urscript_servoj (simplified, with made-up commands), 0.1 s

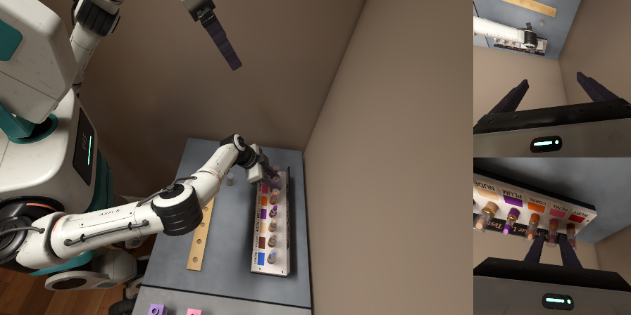R joints 101 8 -120 70 -112 60 -91, 692 -88 90, 62 -15 -77, 24 97 0, 38. L joints 139 -2 -85 36 98 -107 40, 533 39 550, 50 0 -87, 0 100 0, 128. Torso joints 318. Base. Camera 383 -514 858, 21 58 -79, 96 -28 5
right: servoj([1.7699, 0.1402, -2.0949, 1.2260, -1.9563, 1.0471, -1.5929])
right: rq_move(179)
left: servoj([2.4276, -0.0410, -1.4870, 0.6251, 1.7171, -1.8761, 0.7051])
left: rq_move(0)
set_torso([0.318])
set_base([0.000, 0.000, 0.0000])

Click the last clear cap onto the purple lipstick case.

right: servoj([1.7909, 0.1457, -2.0785, 1.2256, -1.9260, 1.0643, -1.6244])
left: servoj([2.4278, -0.0396, -1.4866, 0.6281, 1.7174, -1.8763, 0.7068])
set_base([0.000, 0.000, -0.0001])
